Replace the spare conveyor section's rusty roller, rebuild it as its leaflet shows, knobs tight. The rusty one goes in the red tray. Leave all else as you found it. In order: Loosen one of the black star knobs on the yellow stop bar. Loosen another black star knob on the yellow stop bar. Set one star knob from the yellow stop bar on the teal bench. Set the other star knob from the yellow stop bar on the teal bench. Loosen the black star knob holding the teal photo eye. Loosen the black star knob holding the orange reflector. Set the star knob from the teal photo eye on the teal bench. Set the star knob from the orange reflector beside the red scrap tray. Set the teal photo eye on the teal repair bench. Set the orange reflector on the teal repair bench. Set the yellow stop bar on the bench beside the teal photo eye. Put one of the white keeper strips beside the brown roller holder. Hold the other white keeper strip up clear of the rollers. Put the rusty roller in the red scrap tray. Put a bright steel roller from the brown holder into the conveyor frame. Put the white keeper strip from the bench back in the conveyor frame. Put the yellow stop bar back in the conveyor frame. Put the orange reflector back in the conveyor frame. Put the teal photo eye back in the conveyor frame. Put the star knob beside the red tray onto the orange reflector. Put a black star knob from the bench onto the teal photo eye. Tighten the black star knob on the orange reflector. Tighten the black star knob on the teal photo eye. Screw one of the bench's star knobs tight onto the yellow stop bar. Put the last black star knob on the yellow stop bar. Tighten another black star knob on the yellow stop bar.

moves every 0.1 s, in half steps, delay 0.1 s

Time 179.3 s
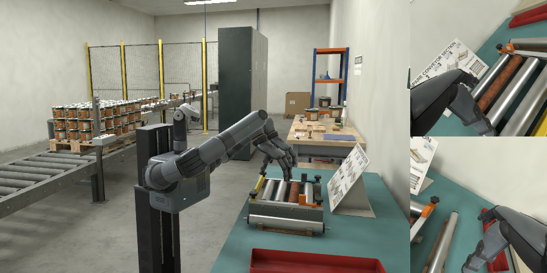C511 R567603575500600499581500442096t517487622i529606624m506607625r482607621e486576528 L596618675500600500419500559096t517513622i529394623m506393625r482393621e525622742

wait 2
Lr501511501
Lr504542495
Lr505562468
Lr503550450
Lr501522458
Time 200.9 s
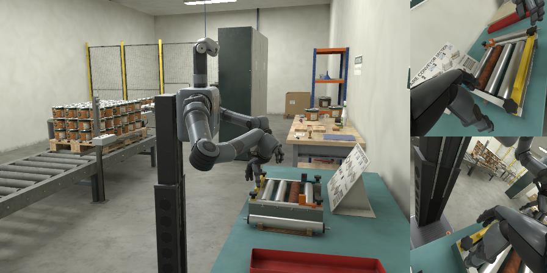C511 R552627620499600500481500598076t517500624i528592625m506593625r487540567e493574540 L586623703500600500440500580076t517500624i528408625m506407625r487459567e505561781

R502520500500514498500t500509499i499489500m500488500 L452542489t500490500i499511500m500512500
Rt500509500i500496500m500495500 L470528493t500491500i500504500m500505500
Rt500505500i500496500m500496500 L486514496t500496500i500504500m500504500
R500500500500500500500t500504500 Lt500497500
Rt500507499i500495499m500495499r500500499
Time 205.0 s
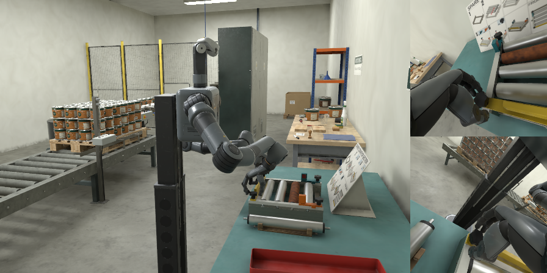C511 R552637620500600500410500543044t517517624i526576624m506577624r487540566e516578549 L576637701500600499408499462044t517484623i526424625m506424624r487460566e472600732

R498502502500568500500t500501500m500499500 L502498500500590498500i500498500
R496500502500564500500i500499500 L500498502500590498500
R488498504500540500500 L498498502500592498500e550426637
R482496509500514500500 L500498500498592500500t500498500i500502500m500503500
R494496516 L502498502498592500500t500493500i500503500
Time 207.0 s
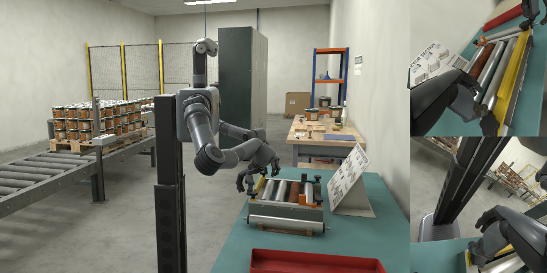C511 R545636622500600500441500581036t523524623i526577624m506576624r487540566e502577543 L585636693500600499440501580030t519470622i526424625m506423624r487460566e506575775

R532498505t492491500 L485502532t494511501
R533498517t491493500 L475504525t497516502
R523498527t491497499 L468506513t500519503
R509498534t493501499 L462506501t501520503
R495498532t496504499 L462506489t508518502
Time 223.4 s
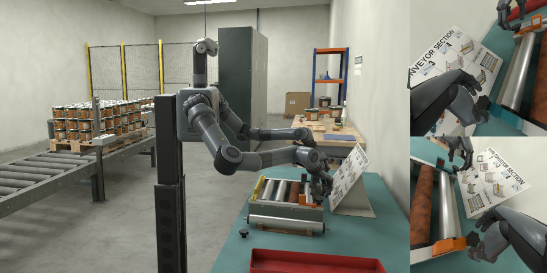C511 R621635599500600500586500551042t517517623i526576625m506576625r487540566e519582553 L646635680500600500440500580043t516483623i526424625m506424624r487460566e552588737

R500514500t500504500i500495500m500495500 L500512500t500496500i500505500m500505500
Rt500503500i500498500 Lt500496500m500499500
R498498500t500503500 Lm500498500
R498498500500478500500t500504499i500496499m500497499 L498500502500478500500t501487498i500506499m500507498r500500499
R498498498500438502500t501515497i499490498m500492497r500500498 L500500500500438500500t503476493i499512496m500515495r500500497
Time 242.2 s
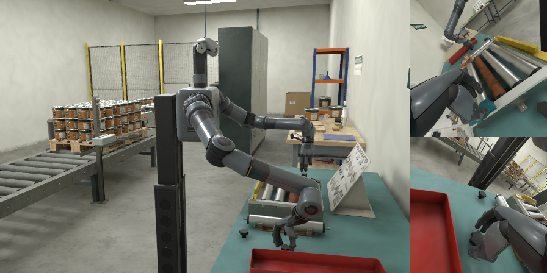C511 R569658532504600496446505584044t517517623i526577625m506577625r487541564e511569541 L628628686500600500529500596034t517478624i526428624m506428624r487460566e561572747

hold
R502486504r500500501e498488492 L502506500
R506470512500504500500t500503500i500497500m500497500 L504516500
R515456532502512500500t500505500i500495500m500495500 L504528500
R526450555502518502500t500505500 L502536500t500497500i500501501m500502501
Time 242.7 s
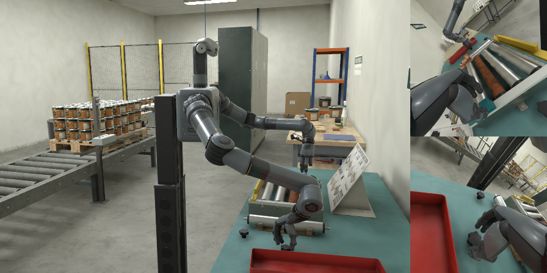C511 R570653534504600496448505585041t517518623i526575625m506575625r487540567e509566539 L629630686500600500529500596034t517478624i526428624m506428624r487460566e561573746

R536452575502526502500t501509499i500496499m500496499r500500499 L500532500t500491500i499507501m500507501
R543460589502530502500t500501500i500499500m500499500r500499500 L500522502i499509500m500508500
R545462593502532502500t500506499i500496499m500496499r500500499 Lt501489497i500506498m500505498r500500499
R547462595502532502500t499498500i500501500m500500501r500500501 Lt500499500i500504500m500502500r500500501
R545462595502532500500e508498502 L500500500t500500499i500501500m500501500r500500501
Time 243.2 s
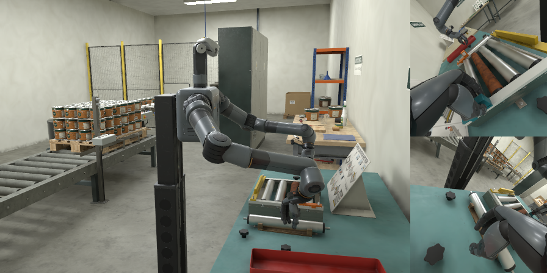C511 R581642556501600497472503596028t517525623i526569624m506570624r487540566e509566539 L629636686500600500529500596016t517468623i525436624m506435624r487460566e561574744

R545462595502534500500i500502501 Lt501486496i499509498m500509497r500500499
R545462593502534500500m500501500 Lt503470488i499515494m500515493r500500497
R545464593502532500500 Lt505464482i499519492m500517491
R547468593502532500500 Lt505466483r500500497
R545476595502534500500 Lt505466483i498519492m500518491r500500497
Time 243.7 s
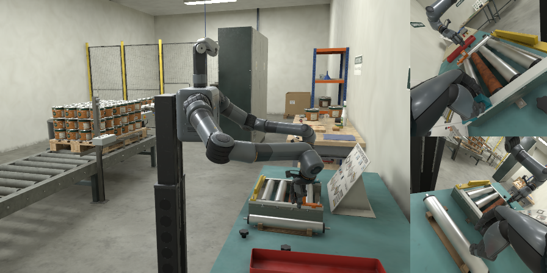C511 R594631581500600498502502600032t517523623i526572625m506571625r487540567e513567541 L629636686500600500529500596012t516466622i525438624m506437624r487460564e561574744

R545486593502532500500 Lt505467484m500518492r500500497
R541496587502530500500 Lt505469486i499518494m500516493r500500497
R530502565502524500500 Lt505472488i499516495m500515494r500500497
R519504539502514498500 Lt504475490i499515495m500514494
R509504518500506498500 Lt504478491i499513495m500512495r500499498
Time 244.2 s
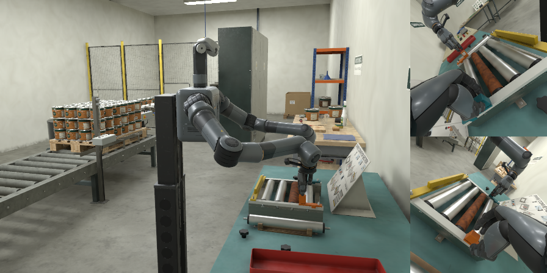C511 R604629602499600500528500596032t517523623i526571625m506571625r487540567e519572546 L629636686500600500529500596012t517466622i525438625m506437624r487460559e561574744

Lt503481493i499511496m500510496
Lt503483494i499510496m500509496r500499499
Lt502484495r500499499
Li499509497r500499499
Lt503481493i499510496r500499499
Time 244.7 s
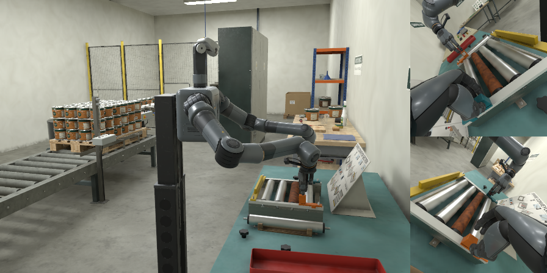C511 R605629604500600500529500596032t517523623i526571625m506571625r487540567e519572547 L629636686500600500529500596013t517467623i525438624m506438624r487458557e561574744

R500502500 L498496498t503478491i499512496m500510495
R500510500 L498492498t503476491m500511495
R500520500502500498500 L500486500t504474489i499514495m500513494
R498530500e498506502 L500478502t504473488i499515494
R498532500t500505501i499494500m500494500 L500472500t504474489i499515495e504486510
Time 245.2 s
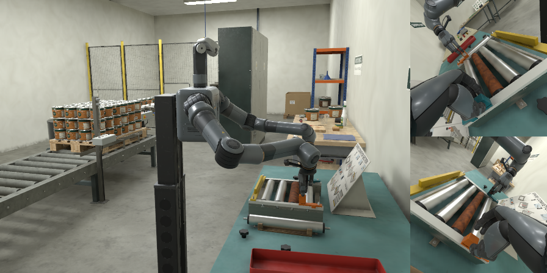C511 R605631604500600501529499596032t517523623i526571625m506571625r487540567e519573547 L629635685500600500529500596012t517467623i525438624m506438624r486457556e561574744

R500524500t500510501m500489500 L500472500i499514495m500513495
R500514500i499494500m500494500 L500476502
Ri499494500m500495500 L498482500t503476490m500512495
Rt501507498i500495499m500496499r500500499 L500488500t503478492i499513496m500511495
Rt502518494i499491497m500490496r500500497 Lt502479492i499512496
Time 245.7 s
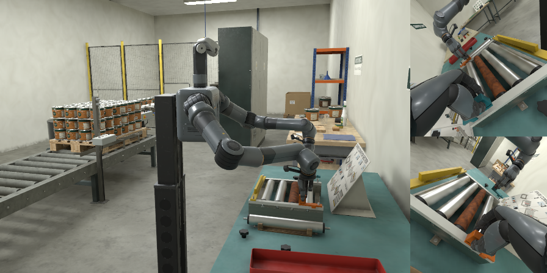C511 R605637604501600501529499596016t517531624i525563625m506563625r487540567e519574548 L629628685500600500529500596012t517466623i525438624m506438624r486457556e561571747

Rt503525490i499488496m500487494 Lt502480493m500510496
R500500500t502519493i499491497m500489495r500500497 Lt502481493i499511496m500509496
Ri499490497r500500497 Lt502482493i499510496
R500498500t502515495i499491497m500490496r500500497 L500498504500496500500t502483494i499510497m500508496
R500492500t502515495i499492497r500500497 L500492512500492498500t502481493m500509496
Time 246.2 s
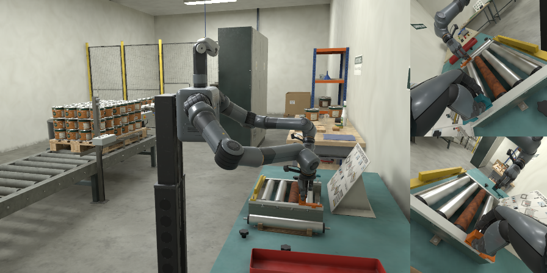C511 R605637604501600501529499596013t517533623i525562625m506562625r487540562e519574548 L629628686500600500529500596013t517467623i525438624m506438624r486457556e561571747

R500486500t502514496i499493498m500491497r500500497 L499500526498482496500t503477491i499512496m500511495
R498478500 L499516544498470492500i499513495
R498474500r500501497 L500542558498460490500
R498472502 L500564562500458488500
R500476502500502500500t501513496i500494498m500492496 L500580556500460490500
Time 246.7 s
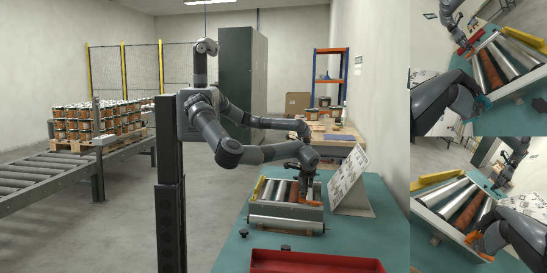C511 R605632604501600501529499596013t516532624i525562624m506562625r487541558e519572547 L630634696506600500504500600012t517467623i525438624m506438624r486457556e550574757

R500482500t501511497i500495499m500493497r500501499 L501584548502464490500
R500490498t501510497 L499576536502474492500
Rm500494498r500502499 L499562520500484494500
Ri500496499 L498544510
Rt501509498m500495498 L500526504
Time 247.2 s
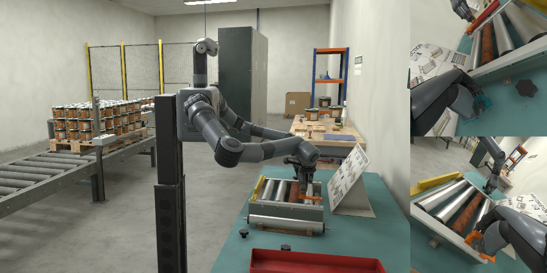C511 R605629604501600501530499595014t517532624i525562625m506561625r486543556e519571546 L630653706512599502479501598012t517467623i525438624m506438624r486457556e543580758

L500512500502500500500t501488496i500506498m500506498
Rt501508498 Lt499500500i500501500m500501500
Ri500497499 Lt500501500i500499500m500499500
Rt500507498m500496498r500499501 Lt500501500i500498500m500498500
Lt500501500i500498500m500497500
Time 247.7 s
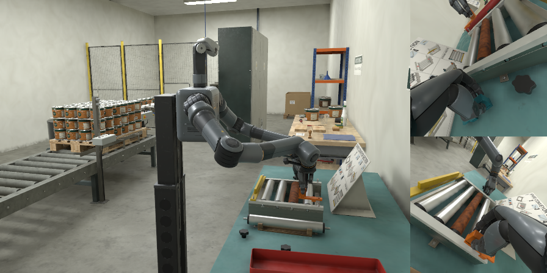C511 R604629604501600501530499595014t517531624i525562625m506561625r486543556e519571546 L630655706513599503479500598016t516469623i525437624m506437624r486457556e543580758

Rr500499501 Lt500502500i500497500m500497500
Rt501510498m500495498 Lt501506500i500495500m500495500r500501504
Rt501511497i500496499m500494498 Lr500502506
Rt501512496i500495498m500493497r500501500 Lr500502507
Rt501510497 Lr500501505
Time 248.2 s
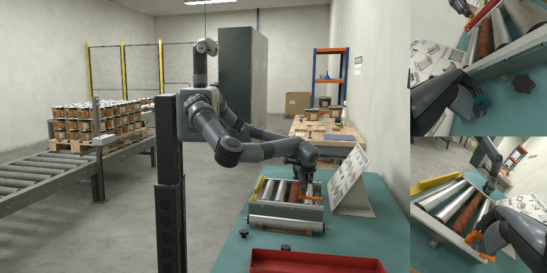C511 R605629604501600501530499595014t517532624i525562625m506562625r487542557e519571546 L630655706513599503479500598026t517474623i525432624m506431624r487459560e543580758

Ri500496499m500494498 Li500499500r500500504
Rt501513496i500494498m500493497
Rt501516495i499492498m500491496
Lr500500501
Rr500500499
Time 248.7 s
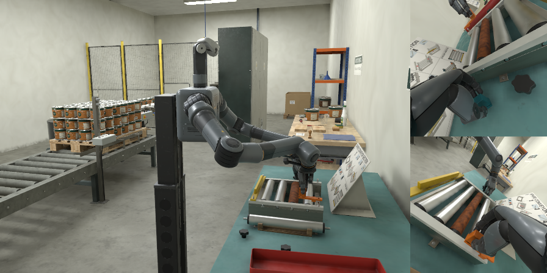C511 R605629604501600501530499595013t516532623i525562624m506561625r486543557e519571546 L630655706513599503479500598029t517475623i526430624m506430624r487459566e543580758

R504496498i500493498 L500488500
R512488494500504498500t502515496i500494498 L500468500500498500500e499482518
R532486485498514496500 L490444494500494500500t500501500
R557488474498524494500t501513496m500492497 L473426481498488502500
R577498466496532492500t501512496i500495498m500493497 L451432465498478504500
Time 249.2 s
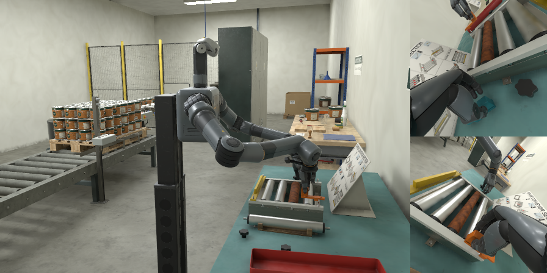C511 R608627602502600500534499594013t517532624i525562625m506561625r486543556e520571546 L630649706513599503477500597029t517476623i526430624m506430624r487460567e542577761

R587512461496538490500t501511497 L433452452498468504500
R587532461494536490500i500495499 L418470440498462504500
R577552466494532490500t501514496i500494499m500492497 L412478437498460504500
R563570472496526492500t501515495i500493498 L410484435496458504500e434548490
R547586479496520494500t501514496 L410484435496458504500e431560476
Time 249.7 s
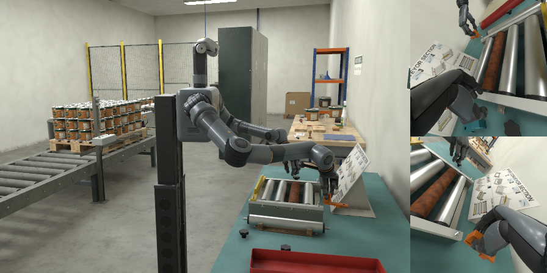C511 R631635591508600494563499578013t517532624i525562625m506561625r486543556e530575555 L609636691508600505447500585030t517476623i526430624m506430624r487460567e525580768

R532586485496514494500t501513496i500494498 L412484435496458504500
R520576489496510494500t501512497i500495499 L412484435496458504500
R512556494m500493497 L410486435496458504500
R504532498t501511497 L408488435496458504500
R500514500t501506498i500498499m500496498 L410492435496458502500
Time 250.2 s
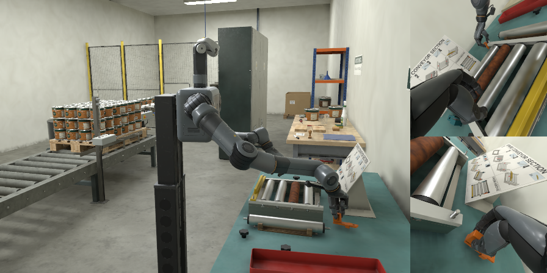C511 R638654588510599492570499571013t516532624i525562625m506561625r486543556e535579564 L585631674502600503419500558030t517476623i526430624m506430624r487460567e507596755

Rt500500499i500500499m500499500 L410496437496458502500
Rt500499500i500501500m500501500 L422500444496464502500
R500500502t500499500i500502500m500502500 L445502460498476502500
Rt500499500i500503500m500503500 L469504477500486500500
Rt500498500i500503500m500503500 L488504490
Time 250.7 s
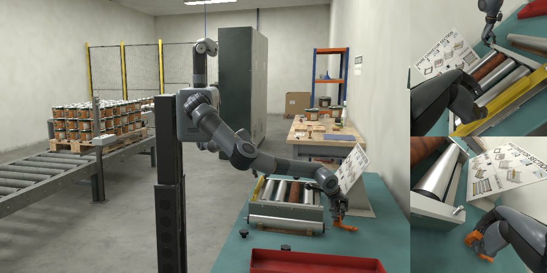C511 R638655588511599491570499571018t516530624i525564625m506563625r486543556e535580565 L565630660500600500405501530030t517476623i526430624m506430624r487460567e494603741

Rt500494500i501505500m500506500r500498504
Rr500497506
Rr500498508
hold
Rr500500504 L500502500
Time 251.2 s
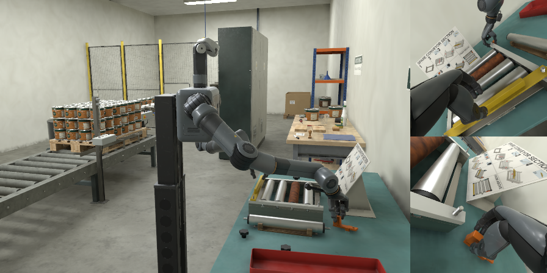C511 R638655588511599491570499571029t516524624i526569624m506569625r487540563e535580565 L564631659501600500404501529030t517476623i526430624m506430624r487460567e494604741

L498506502500500502500
L496514504
Rr500500501 L496522504500502502500
L498526502
L498528500
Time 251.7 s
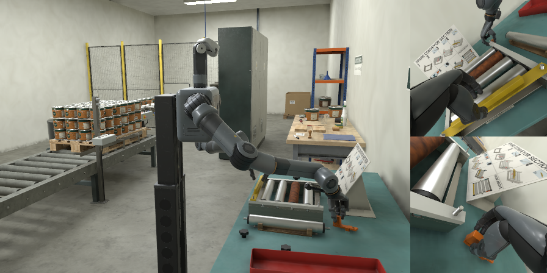C511 R638655588511599491570499571029t516524624i526569624m506570625r487540566e535580565 L564634660499600500404499530030t517476623i526430624m506430624r487460567e493603742

L498526500t500496500i500505500m500505500
L500518500t500490500i499510500m500511500
L500510500t500490501i499511500m500511500
Lt500492501i500505500m500505500
Lt500497500i500503500m500499500
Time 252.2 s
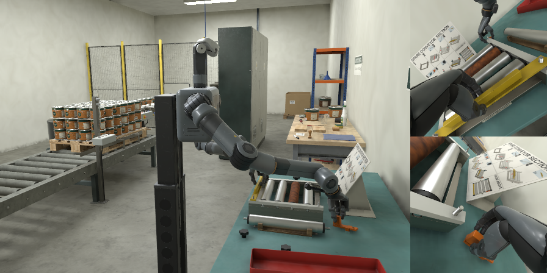C511 R638655588511599491570499571029t516524624i526569624m506570625r487540567e534580565 L564639660499600500404499530011t517467624i525440625m506440625r487460567e493603742

Lt500496498i500504499m500504498
Lt502484493i499510496m500510495r500500497
Lt503473488i499515494m500516493
Lt504472487i499516493m500516492r500500497
L498496500t504469485i499518493m500517492r500500497
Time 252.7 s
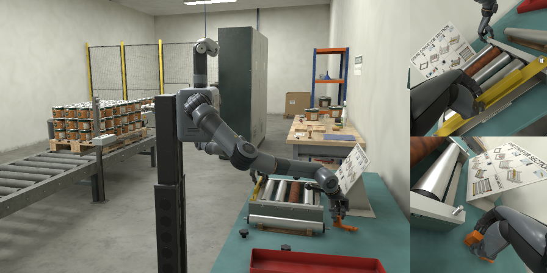C511 R638655588511599491570499571029t516524624i526569624m506570625r487540567e534580565 L564639660499600500404499530006t517464622i525442624m506441624r487459564e492603742

L498492500i499517493m500516492r500500497
L498482500t504471486r500500497
L498474500t504474488i499515494m500515493r500500497
L498470502t504477490i499514494m500513493
L498470502t503479491i499513495m500512494r500499497
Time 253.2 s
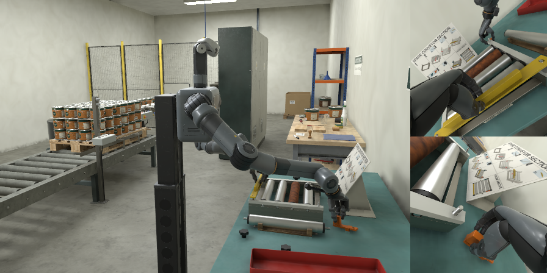C511 R638655588511599491570499571029t516524624i526569624m506570625r487540567e534580565 L564635660499600500404499530006t517464622i525441624m506441624r487459559e493603742

L498472500t503481493i499512496m500511495e510502500
L500478498t503482493i499511496
L500486500m500510496r500499499
Lt502483494i499510496m500509496
L500498500
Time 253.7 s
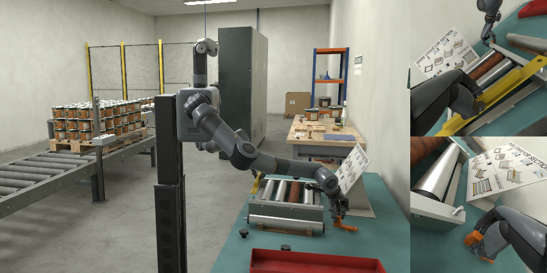C511 R638655588511599491570499571029t516524624i526569624m506570625r487540567e535580565 L564631660499600500404499530007t517465623i525441625m506442624r487458557e494603742

Lr500499500
hold
R500492500 L504492504500502500500t502482493
R500476500 L508480510500506500500
R496458508 L525476527500516500500t502480493i499511496m500510495
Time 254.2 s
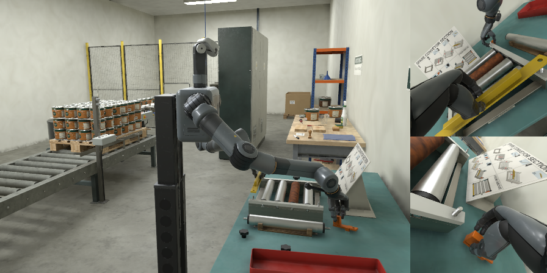C511 R638654588511599491570499571029t516524624i526569624m506570625r487540567e534580564 L564630661499600500405499531007t517465623i525442624m506442624r486457557e494603742

R493442524500498502500 L546482553500530500500t502479492
R487440546502494502500t500498500i500503500m500502500 L562488570500542498500
R482448571502490502500e498490488 L570494582498550498500t503480492
R477468589504488502500 L575498586498552498500
R475482597504486502500 L577498584498550498500t502481493
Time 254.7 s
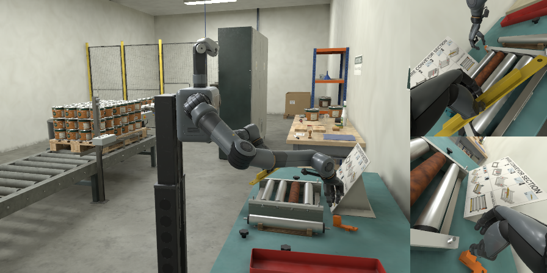C511 R634639603511599494565498576033t516522624i526572625m506571625r487540567e532577560 L580627679500600500424500565007t517465623i525441624m506442624r486457557e505589763

R473494601504486504500 L576498582500550498500
R473498601502486504500 L577496584500550498500
R473500601502486504500 L577496586498550500500e563418540
R473500603504486502500 L577498586498550500500e561444518
R473500603504486502500 L577500586498550498500t502482494m500509496e560472498
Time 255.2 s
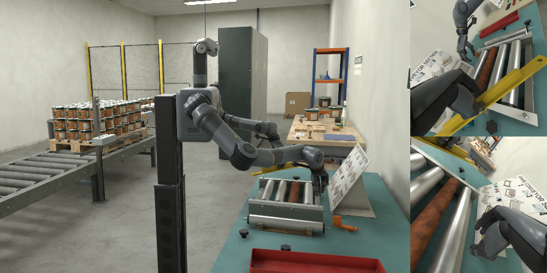C511 R627638630508600498555497583034t516522624i526572625m506572625r487540567e535581567 L601627701500600499462501592007t517465623i525442624m506442624r486457557e522568776

R471498603504486504500 L577500584498550500500
R473498601504486504500 L568514574500548500500
R473502601502486502500 L558538562500542500500t502483493i499510496
R473502601502486502500 L541562547500532500500t502484494
R473500601504484502500 L527578531500522500500t502485494i499509496m500508496
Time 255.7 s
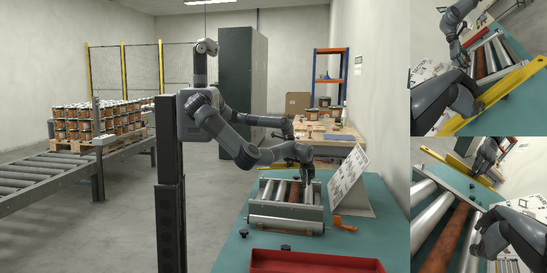C511 R620638658506600501544496590034t516522624i526572625m506572625r487540567e540584579 L618634719500600497501503600007t517465623i525442624m506442624r486457557e538571768

R471498601504486504500 L513584518500512500500t502483493i499510496m500509495
R471498601502486504500 L504576508t502481493i499511496
R473498597502486502500 L500566502502500498500t503477491i499512495m500511494
R475502589502488502500 L498558500t503474489i499514494m500512494
R480506569502490502500 L498544500
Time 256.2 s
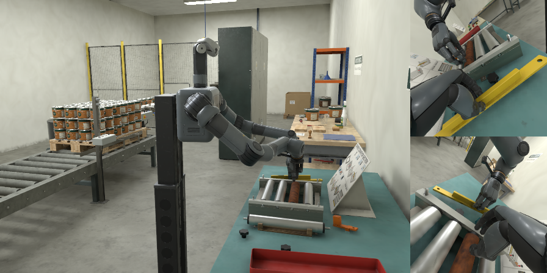C511 R613638685502600504532495595034t516522624i526572625m506572625r487540567e545583595 L620654722500600497506503600006t517465623i525442624m506442624r486457557e543578760

R487508544 L500526498t503475489
R495506520502498500500 L500512498t502487495i499507497m500506497
L500504498t501500500i500500501m500501500
Lt500501500i500499500m500499500
Lt500501500i500499500m500499500
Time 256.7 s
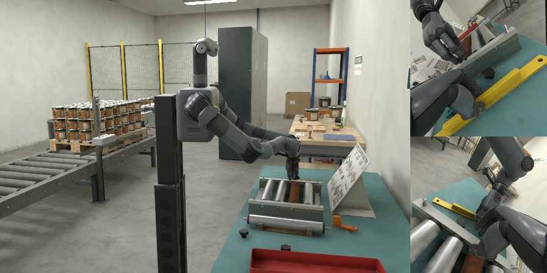C511 R611640691502600505529495595034t516522624i526572625m506572625r487540567e546583600 L620658721501600497506503600009t517466623i525441625m506442624r486457557e544580758

Lt500501500i500498500m500498500
Lt500502500i500497500m500497500
Lt500506500i501494500m500493500r500502504
Lr500502506
Lr500502507
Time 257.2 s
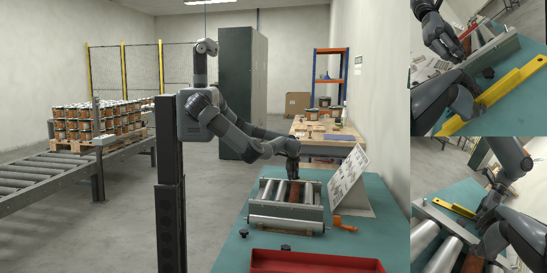C511 R612640691502600505530494595034t516522624i526572625m506572625r487540567e546583600 L620658722500600497506503600021t517472623i525435625m506435624r487459560e544580758

Lt500502501i500498500r500501505
Lr500501504
hold
hold
hold
R498504502
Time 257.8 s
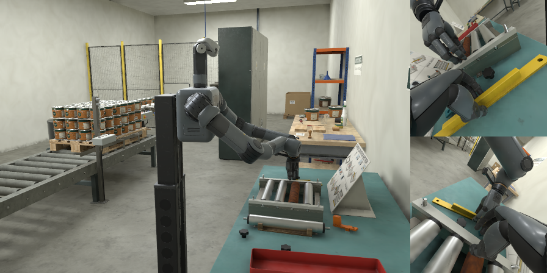C511 R612640691502600505530494595034t516522624i526572625m506572625r487540567e546583600 L620658721500600497506503600024t517474624i525433625m506433624r487460566e544580758

R498510504
R498518504502500500500
R498524504t501504500i500498500m500496499
R498522504t501506500i499492500m500494499
R500514502i499490500
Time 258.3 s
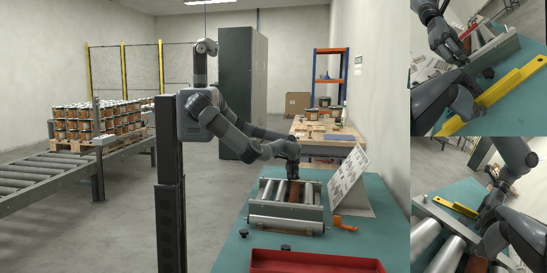C511 R611645692501600506530494595027t517525624i526569625m506568624r487540567e545584602 L620658722500600497506503600024t517474624i525433625m506433624r487460566e544580758

R500506500t500505500i500495500m500496500
Rt500499500i500496500m500496501
Rt500499500i500499500m500499501
Rt501514496i499492498m500495498r500500499
Rt503530490i499486495m500489494r500500497
